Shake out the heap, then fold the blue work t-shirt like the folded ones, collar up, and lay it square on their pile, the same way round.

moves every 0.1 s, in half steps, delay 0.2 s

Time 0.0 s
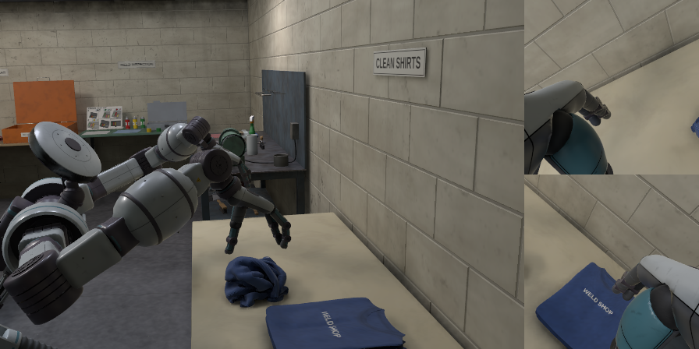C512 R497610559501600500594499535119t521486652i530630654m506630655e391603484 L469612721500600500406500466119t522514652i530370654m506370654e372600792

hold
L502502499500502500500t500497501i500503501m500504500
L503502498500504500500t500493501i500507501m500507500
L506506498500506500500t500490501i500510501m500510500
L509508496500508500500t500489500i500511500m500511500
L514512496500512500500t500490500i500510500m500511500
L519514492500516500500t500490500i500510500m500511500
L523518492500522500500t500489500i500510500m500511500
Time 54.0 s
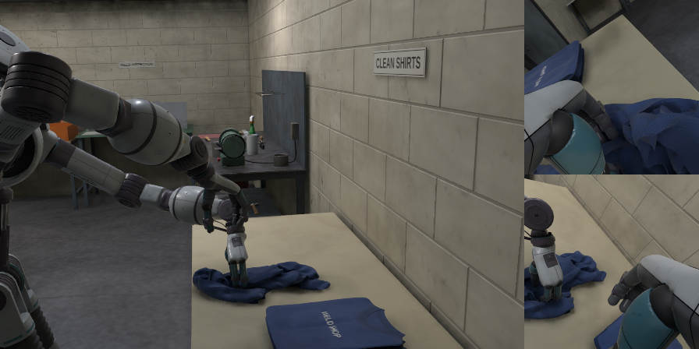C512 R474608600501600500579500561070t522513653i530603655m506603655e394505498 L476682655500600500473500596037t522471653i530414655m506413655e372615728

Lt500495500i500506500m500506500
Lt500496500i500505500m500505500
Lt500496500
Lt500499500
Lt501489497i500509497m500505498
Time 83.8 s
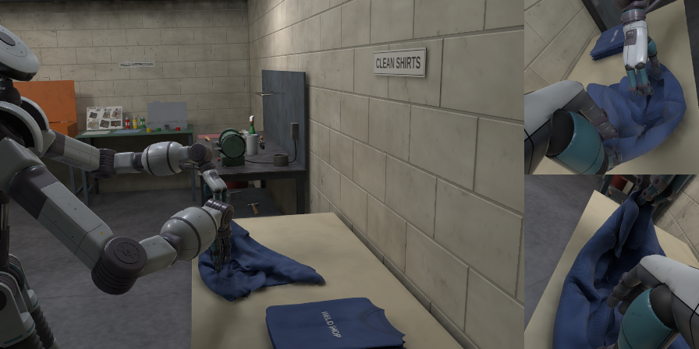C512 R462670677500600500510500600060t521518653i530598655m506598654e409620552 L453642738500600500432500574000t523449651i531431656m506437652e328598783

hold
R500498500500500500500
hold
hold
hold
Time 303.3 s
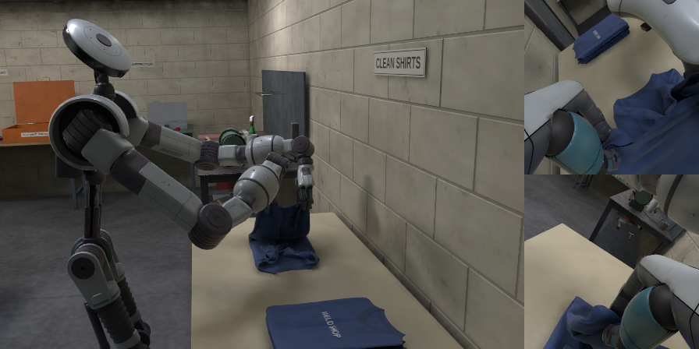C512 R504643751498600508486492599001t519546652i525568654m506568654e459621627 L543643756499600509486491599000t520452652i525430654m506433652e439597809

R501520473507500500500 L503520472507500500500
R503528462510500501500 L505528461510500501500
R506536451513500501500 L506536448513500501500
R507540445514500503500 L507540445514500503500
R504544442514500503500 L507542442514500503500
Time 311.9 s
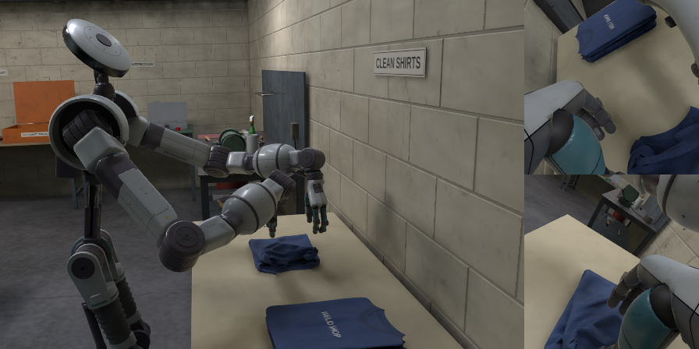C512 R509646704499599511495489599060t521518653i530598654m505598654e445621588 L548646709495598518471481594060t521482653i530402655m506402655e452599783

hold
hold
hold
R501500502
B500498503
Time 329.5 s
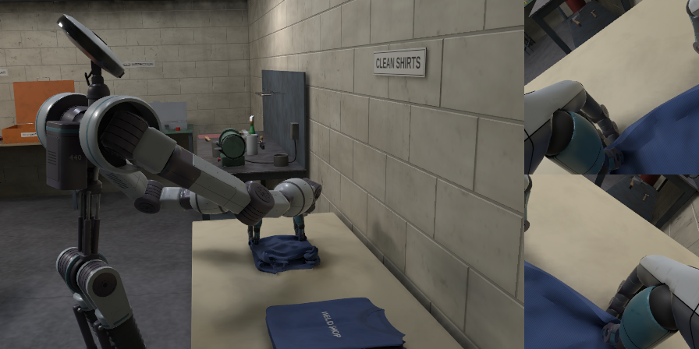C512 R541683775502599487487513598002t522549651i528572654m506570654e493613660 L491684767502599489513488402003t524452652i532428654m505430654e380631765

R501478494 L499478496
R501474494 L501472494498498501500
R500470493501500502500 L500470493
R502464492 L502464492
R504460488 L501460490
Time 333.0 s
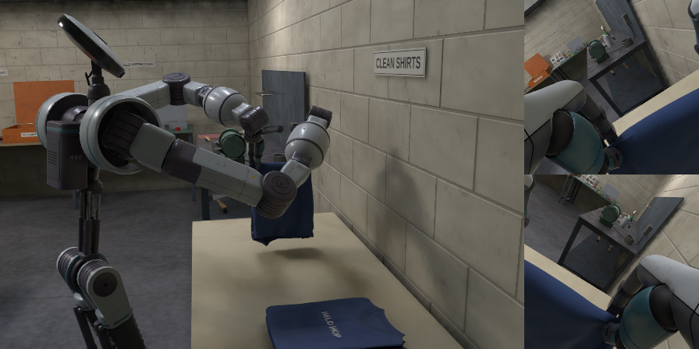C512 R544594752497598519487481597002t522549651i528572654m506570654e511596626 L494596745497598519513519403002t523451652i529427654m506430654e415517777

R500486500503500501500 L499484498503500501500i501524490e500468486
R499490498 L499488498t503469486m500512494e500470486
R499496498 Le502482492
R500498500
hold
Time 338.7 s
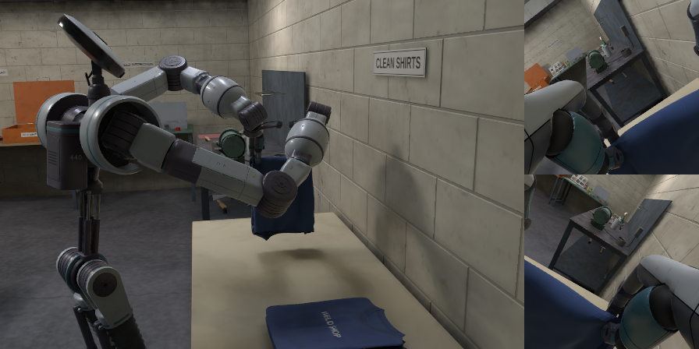C512 R545590753499597523494477597002t521549651i528572654m506570654e511596624 L495590749498597523507523403002t524452652i531428655m505431655e413503773

R506488506504518499500 L506486537504518499500
R506488506506520498500 L503484541506520498500
R504486507507522500500 L507484546506522498500
R504486507507524500500 L507484550508524497500e460494534
R503484508509526499500 L511482553508526497500e457494533
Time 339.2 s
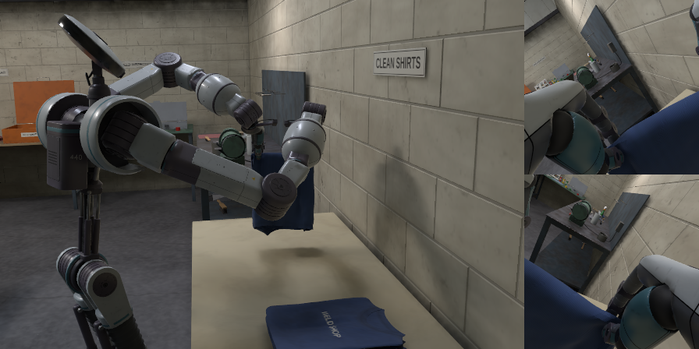C512 R547587754503596527510473596002t521549651i528572654m506570654e510597622 L496587759502596527491527404002t525451652i531428655m505431655e405499778

R504486509508526497500 L512484554508526497500e455494533
R501482509508526497500 L512480554508526497500e455490530
R501482509508526497500 L513482552508526497500e455490530
R498486508508526497500 L514484553507526496500e455492530
R499482510507526496500 L517482554507526496500
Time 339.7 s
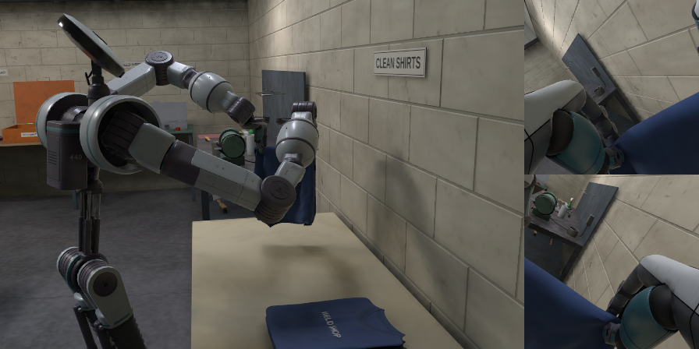C512 R548583757510594532530466589002t520549651i528572654m506570654e509599622 L500583773510594532470534411002t525451652i531428655m505431655e395497786

R498482511507526496500 L517480554507526496500i498524490
R496486512505526497500 L516482552506526494500
R494484513507526496500 L516484552506526494500e451500528
R494482513506526494500 L517482551506526494500e455500526
R493484512504524495500 L518482548506524494500e458502523
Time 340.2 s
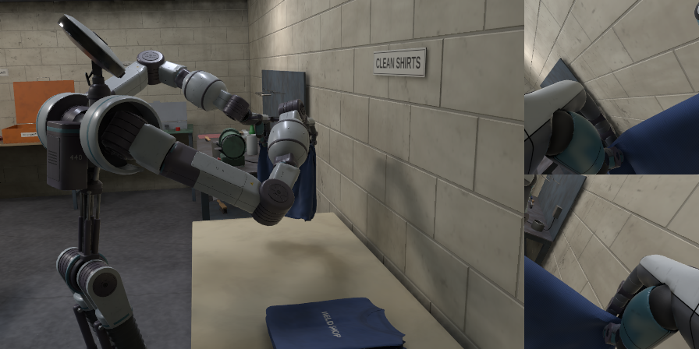C512 R548578760520592535548460578002t520549651i528572654m506571654e508602625 L505578786520592534452539422001t524451652i526428655m505432654e383497793

R493490512504520495500 L516488542506522494500e463510524
R495486511504518495500 L516488538504518495500e467508519
R496488508502518496500 L513488534504516495500e471508517
R496490508502516496500 L512490528502514496500e476508514
R496494508502514496500 L509492525502514496500e479508512
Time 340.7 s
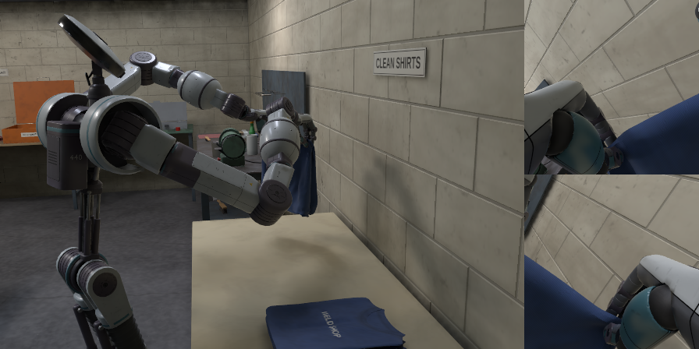C512 R547574762530589533561455565002t519549651i528572654m506571654e506604632 L510574797530589534440545434000t524451652i526428655m505432654e375498798

R497494507502510496500 L509494518502510496500
R498494504501508497500 L507496514501508497500
R498498501500506500500 L507498510501506497500
R499496503502504499500 L504494509501504497500
L502496503
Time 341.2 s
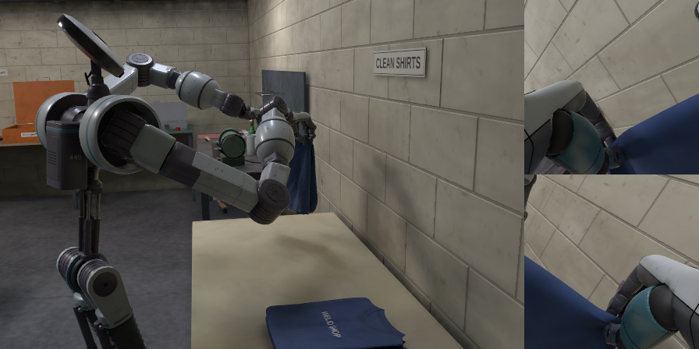C512 R546573764534589532565453560002t519549651i528572654m506571654e505604635 L512573801534588532435547440000t525451652i526428655m505432654e371499800

hold
L500500500
hold
hold
hold
hold
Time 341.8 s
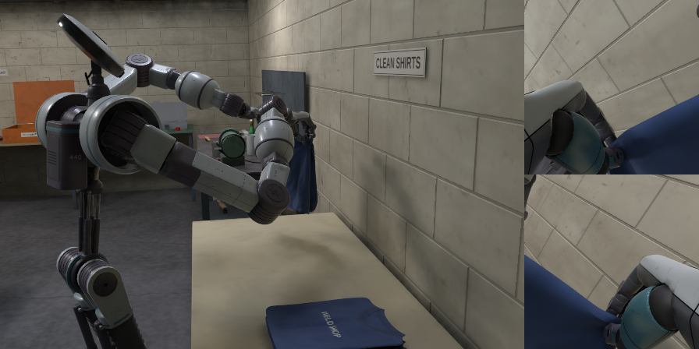C512 R546573764535588532565453560002t519549651i528572654m506571654e505604636 L512573801534588532435547440000t525451652i526428655m505432654e371500800

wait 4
B499498498
B498495495
B497491490
B496487486
B494483482
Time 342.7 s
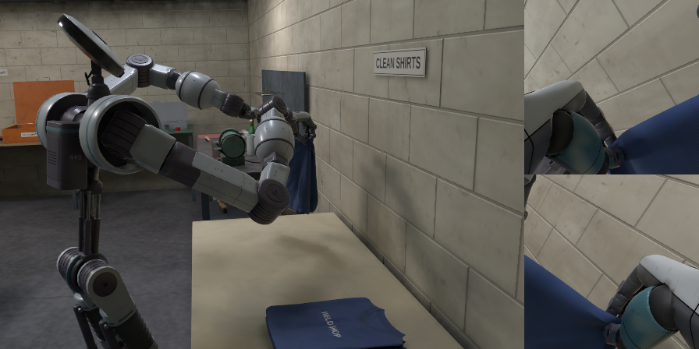C512 R548573761535588532565453559002t519549651i528572654m506571654e505604632 L514573799535588531435547440000t525451652i526428655m505432654e373500799

B493479479
B491475475
B490472472
B489470469
B488468467
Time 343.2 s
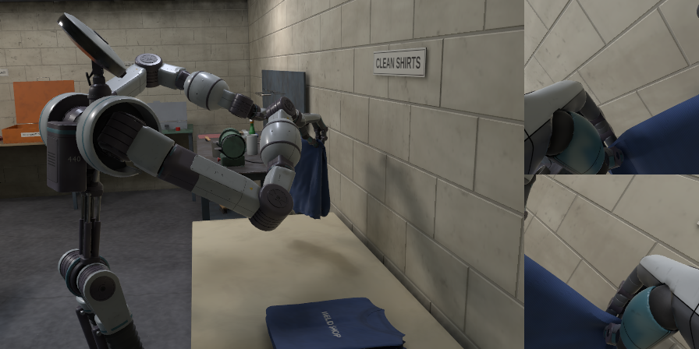C512 R559573738537588529569453554002t519549651i528572654m506571654e507604610 L527573778537588529431547445000t525451652i526428655m505432654e389500787

B487465464
R499500498 B486463462
B486461460
B485460459
B485460458
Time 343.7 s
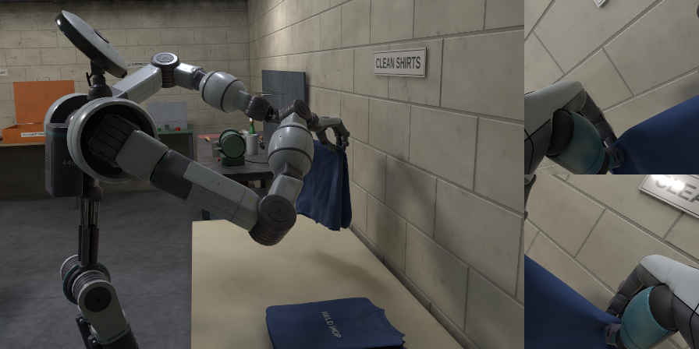C512 R574573696540588525576453545002t519549651i528572654m506571654e507604575 L548573740540588524425547454000t525450652i526428655m505432654e412500765

B484459458
B485459457
B485459458
B485460458
B485461460
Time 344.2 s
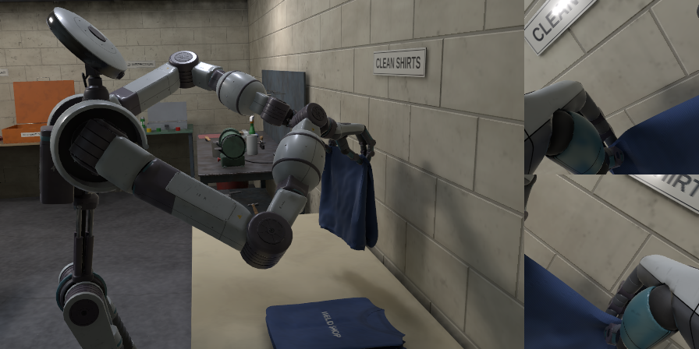C512 R585573644544588518581453534002t518549651i528572654m506571654e500604534 L565573691543588518419547466000t525450652i526428655m505432654e435500736

B486463461
B487464463
B488466465
B488469468
B489472471
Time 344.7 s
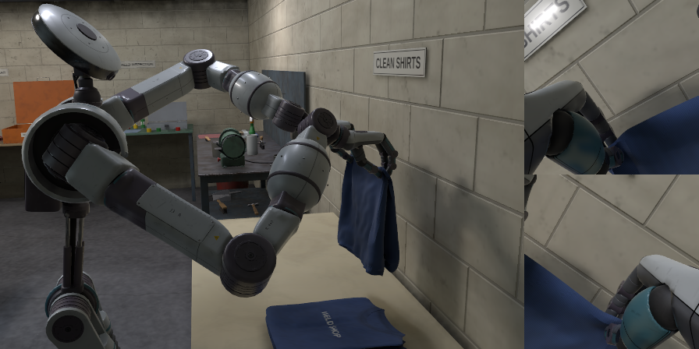C512 R588573590546588512585453521002t518549651i528572654m506571654e489604498 L576573640545588512414547478000t525450652i526428655m505432654e452500707

B491475474
B493478478
B494482481
B495485485
B496489489
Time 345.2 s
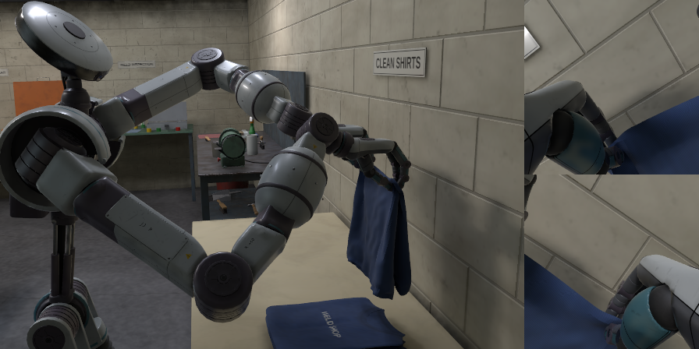C512 R586573559547588508587453513002t518549651i528572654m506571654e480604476 L578573609546588508413547486000t526450652i526428655m505433654e460500687

B497493493
hold
hold
hold
hold
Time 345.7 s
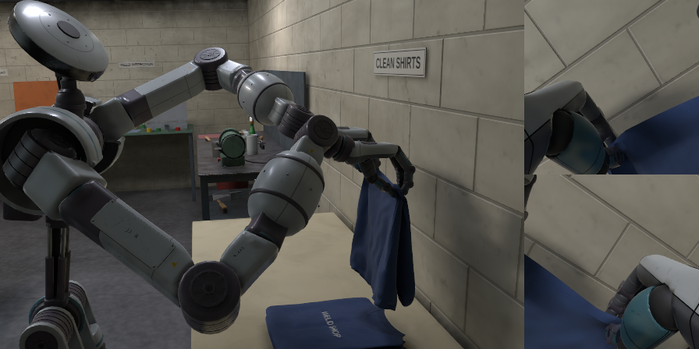C512 R584573550547588507587453511002t518549651i528572654m506571654e477604470 L578573601547588507413547488000t526450652i526428655m505433654e462500682

hold
hold
hold
hold
hold
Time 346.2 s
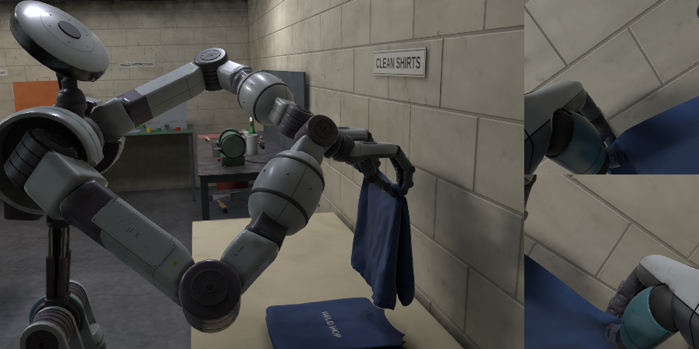C512 R585573551547588507587453511002t518549651i528572654m506571654e477604470 L578573601547588506413547488000t526450652i526428655m505433654e462500682

hold
hold
hold
hold
hold
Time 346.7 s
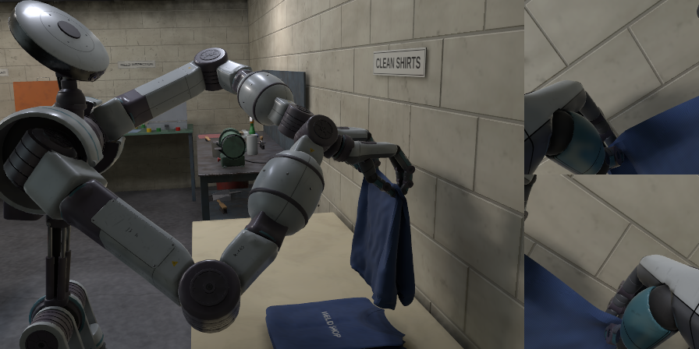C512 R585573551547588506587453511002t518549651i528572654m506571654e477604470 L578573602547588506413547488000t526450652i526428655m505433654e462500682

hold
hold
L500500500
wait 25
R503500501 L503500501
R508502502 L508502502
R513504501 L513504501
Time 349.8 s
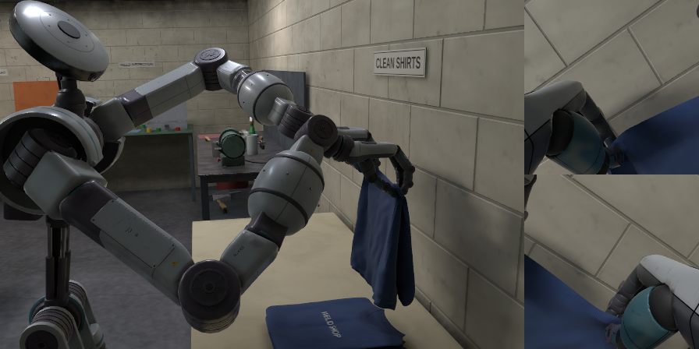C512 R585573551547588506587453511002t518549651i528572654m506571654e477604470 L578573601547588506413547488000t526450652i526427655m505433654e462500682

R517508501 L516508502
R520510501 L518510502
R524512503 L524512503
R527514504 L527514504e511510491
R529516504 L529514504e511510488
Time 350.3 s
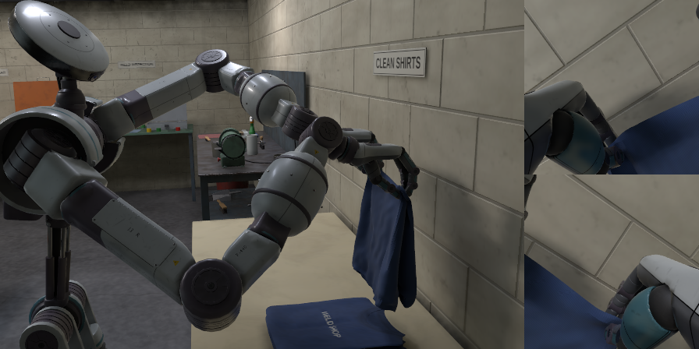C512 R588575551547588506587453511002t518549651i528572654m506571654e478604472 L582575602546588506412547488000t526450652i526427655m505433654e464502680

R528516503 L529514504e512512489
R526512502 L527512504e511512491
R522514500 L521514503
R517508501 L517508503
R513506501 L513504501
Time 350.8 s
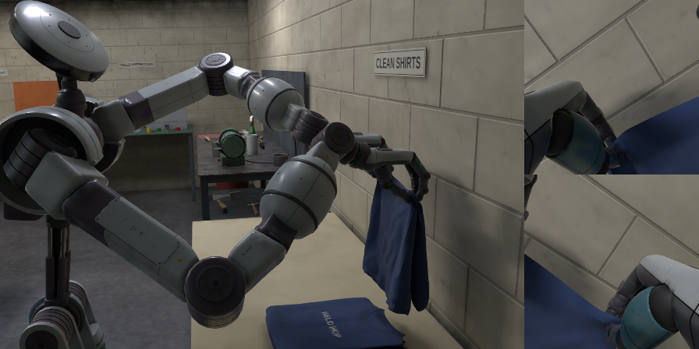C512 R596579552546588506588453511002t518549651i528571654m506571654e479604475 L589579603546589506412547488000t526450652i526427655m505433654e467505678

R508506502 L508504502
R506502501 L506502501
hold
R500500500498500501500
hold
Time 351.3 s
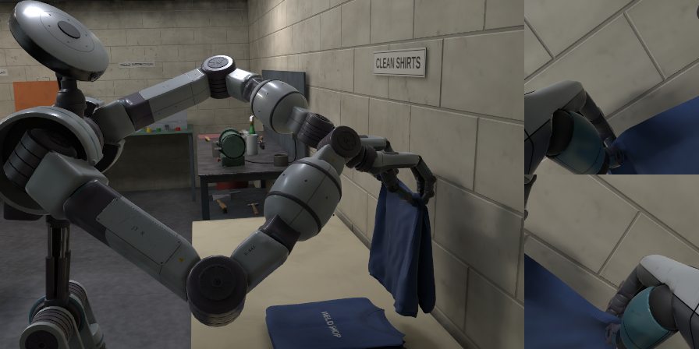C512 R598580553547588506587453511002t518549651i528572654m506571654e479604476 L592580603546588506413547488000t526450652i526427655m505433654e468506677

hold
hold
hold
R502500499
R502502499 L501502502
hold
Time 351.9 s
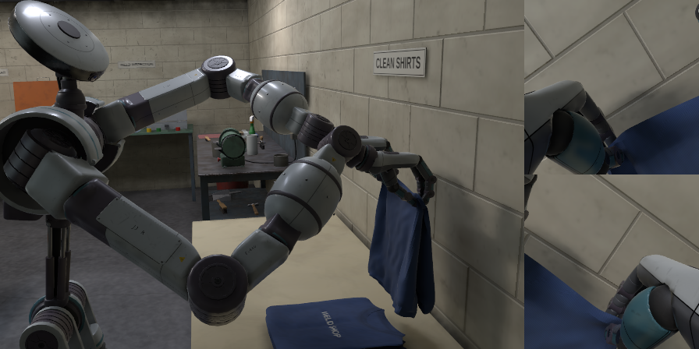C512 R599580553546588506588453512002t518549651i528571654m506571654e480604476 L592580603547588506413547488000t526450652i526427655m505433654e468507677

hold
hold
hold
hold
hold
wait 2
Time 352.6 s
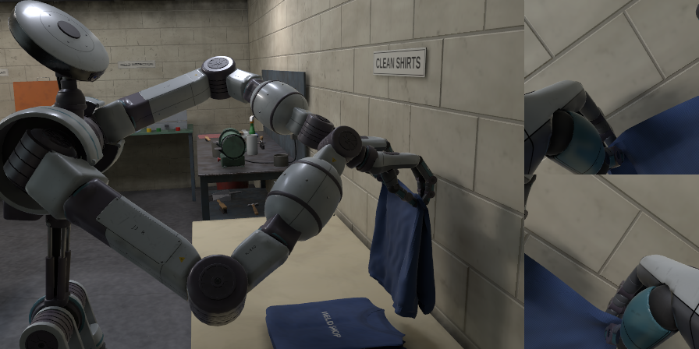C512 R599580553546588506588453512002t518549651i528571654m506571654e480604476 L592580603547588506413547488000t526450652i526427655m505433654e468507677

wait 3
R497502499 L496502501
R493506497 L493506500
R489512498 L487512499
R483516497 L484514498
R476520497501500497500 L477520498501500497500
R471524496 L472526497e497506509
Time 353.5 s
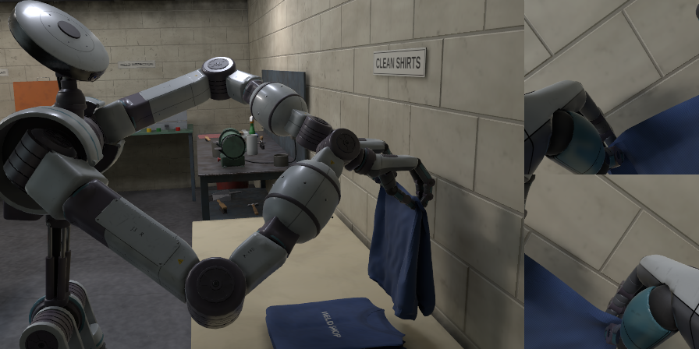C512 R597583552546588506588453512002t518549651i528571654m506571654e478606475 L590583603547588506413547488000t526450652i526427655m505433654e468508678

R465534494 L466534496e497508509
R461536495 L462536494e498510511
R458542494501500497500 L456542496e497518514
R453548495 L452548493502500499500e500522514
R452544493 L453544495501500497500e499520513
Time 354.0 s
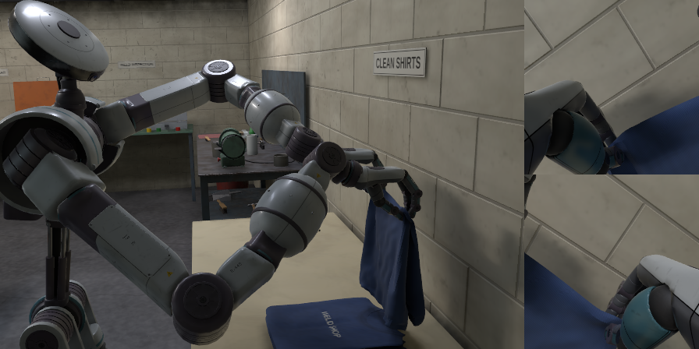C512 R588591551548587506587452512002t518549651i528572654m506571654e470613470 L581591602548588506413548488000t526450652i526427655m505433654e468511681

R452546493500502500500 L453546495e501522512
R452546493 L452548493e501524509
R452546493499500498500 L452548493502500499500e503524508
R452546493 L453546495501500497500e503524508
R452550493502500499500 L453548495e504526507
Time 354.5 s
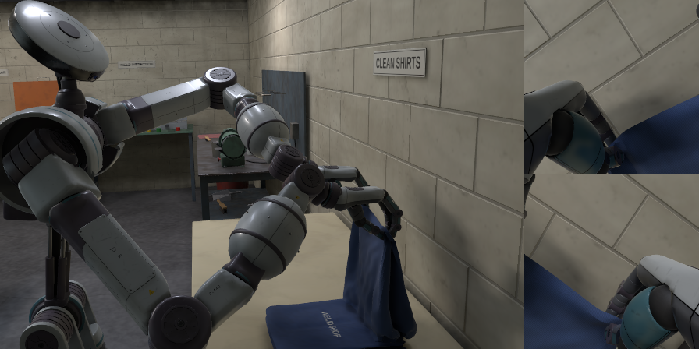C512 R575604549550586506586450511002t518549651i528572654m506571654e459621463 L568604600550586507414550489000t526450652i526427655m505433654e468517684

R453546495502500499500 L453548495e503526505
R453546495 L453546495502500499500e504528502
R452544493499500498500 L452544493e504528502
R452548493 L452550493
R452548493501500497500 L453548495499500498500e501560516
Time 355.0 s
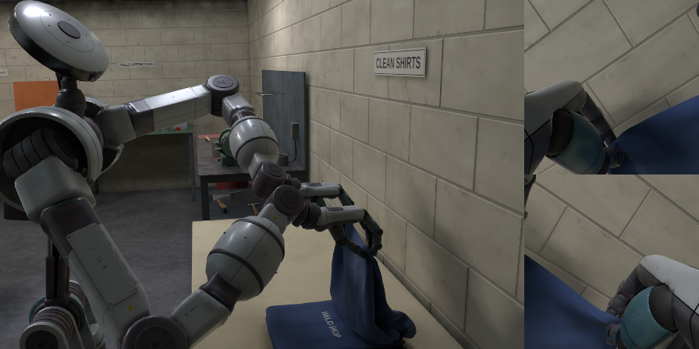C512 R564614548551586507585449511002t518549651i528572654m506572654e447627457 L557614599551586507415551489000t526450652i526427655m505433654e469524685

R455546494 L453548495e498568518
R453548495 L453548495501500497500
R453544495e452514479 L455544494
R452546493502502499500e450514478 L452548493
R451548492501502497500e446514481 L452550493
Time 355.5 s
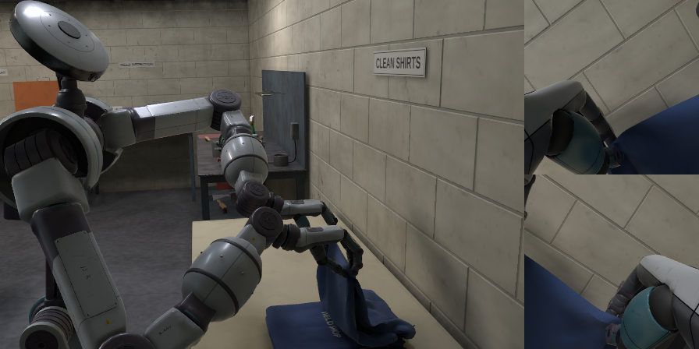C512 R551627547552585507584447511002t518549651i528572654m506572655e435633452 L544627597552585507416553489000t526450652i526427655m505433654e469537688

R452546493e446516483 L452546493501498497500
R452546493 L453546495e499556503
R453548495500500500500 L452550496e492576513
R453546495501500497500 L455548497501500497500e491566508
R453546495 L453546495e498550497
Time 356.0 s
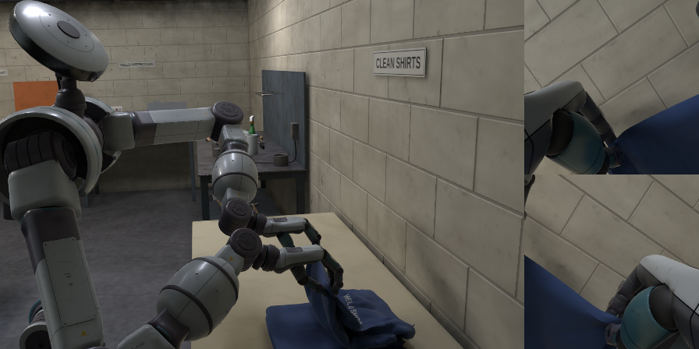C512 R540638545553584507584446510002t518549651i528572654m506572655e421636448 L533638595553584507416554489000t526450652i526427655m505433654e469550688

R452546493 L452546493
R454546492499500498500 L454546492e491558501
R457542493 L458542494501500497500e484570508
R463536496 L464538497e484560506
R467532498502500499500 L468532499e493540500
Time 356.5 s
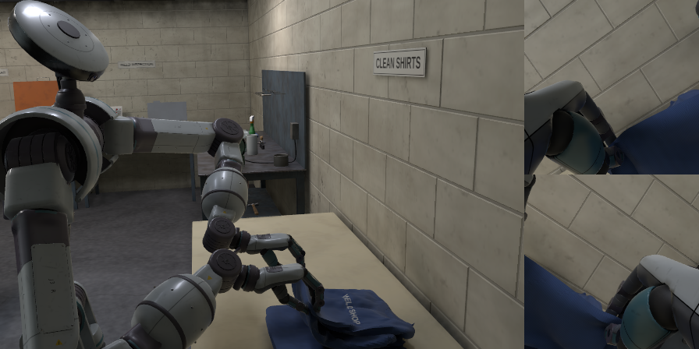C512 R528649543555583507582444511002t518549651i528572654m506572655e407638445 L521649594555583507417555489000t526450652i526427655m505433654e467564688

R476522497 L476524497e498522494
R481522496 L481520496e498520494
R488512496 L486514497e493522500
R492510498 L490510499e489524505
R496504501 Le492516506
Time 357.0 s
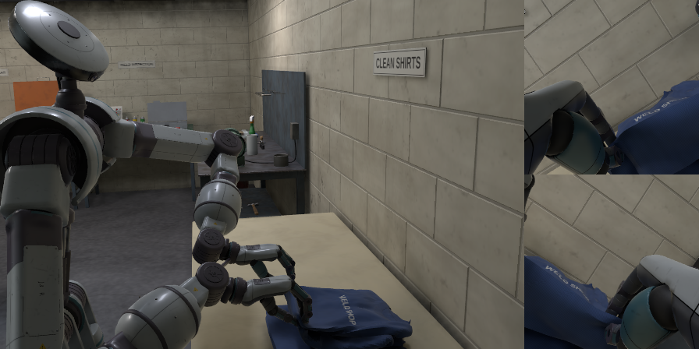C512 R522655543555583508582444510002t518549651i528572654m506572655e400639444 L515655593555583507418556489000t526450652i526427655m505433654e466572688

hold
hold
hold
hold
hold
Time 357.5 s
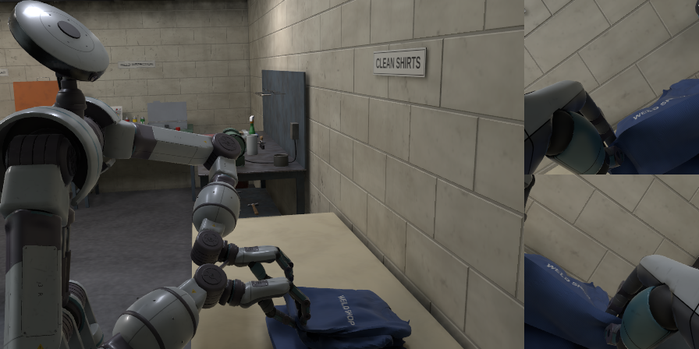C512 R522656543555583508582444510002t518549651i528572654m506572655e399639444 L515656593555583507418556489000t526450652i526427655m505433654e465574689

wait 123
R499500498
R497502499499500498500 L498502501501500497500
R494504499 L496504501
R489510498501500497500 L490510499501500497500e494520499
R486512497501500494500 L486512497501500494500e488532501
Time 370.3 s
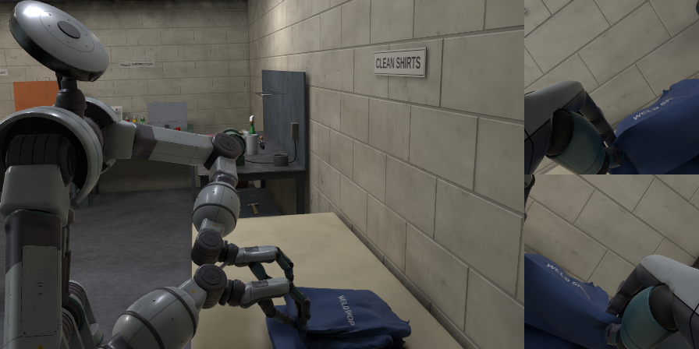C512 R521656543556583507582444511002t518549651i528572654m506572655e398640444 L514656593556582507418557489000t526450652i526427655m505433654e465574689

R482518495502500492500 L482520498501500494500e484544501
R481518496502500492500 L481520496502500492500e483546499
R478522496502500492500 L479522497502500492500e483548499
R478520496500500493500 L479520497501500490500e482546498
R478522496500500493500 L479522497501500490500e480546499
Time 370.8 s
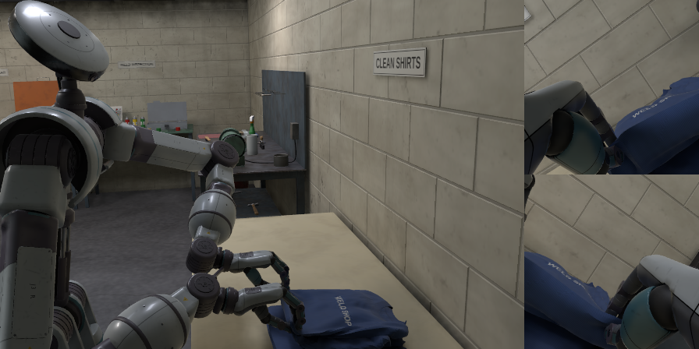C512 R518660542560580508579440510002t518549651i528572654m506572655e390641444 L511660592560580508421560490000t526450652i526427655m505433654e461584689

R481518496501500490500 L481520496502500492500e479544497
R481520496502500492500 L481520496500500493500e477542498
R482516495501500494500 L483518497500500493500e478538500
R488512496499500496500 L487512499501500494500e481532503
R492508498 L493508500e482526505
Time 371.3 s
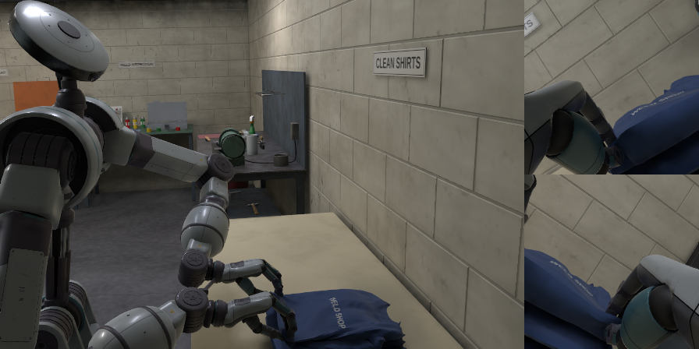C512 R512665541565575509574434510002t518550651i528572654m506572655e380642445 L506665591566575508426566490000t526450652i526427655m505433654e456595688

Le486516504
R500500500
hold
Rt507528488
hold
